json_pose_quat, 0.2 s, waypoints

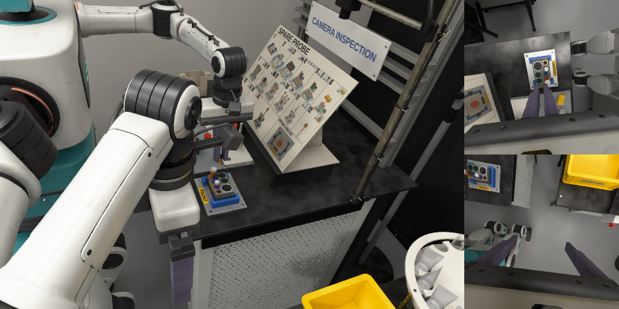R 230 -350 223, 0 0 -100, 0 -100 0, 128. L 432 -27 116, 0 0 -100, -100 1 0, 11. Base. Camera 179 -633 653, 33 70 -63, 93 -35 9
{"right": {"position": [0.230, -0.350, 0.223], "rotation": [0.001, -1.000, 0.000, 0.000], "gripper": 0.128}, "left": {"position": [0.432, -0.027, 0.116], "rotation": [0.002, -0.704, 0.710, 0.001], "gripper": 0.011}, "base": [0.000, 0.000, 0.000]}

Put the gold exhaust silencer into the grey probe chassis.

{"right": {"position": [0.230, -0.350, 0.224]}, "left": {"position": [0.417, -0.073, 0.109], "rotation": [0.000, -0.703, 0.711, -0.002], "gripper": 0.000}}
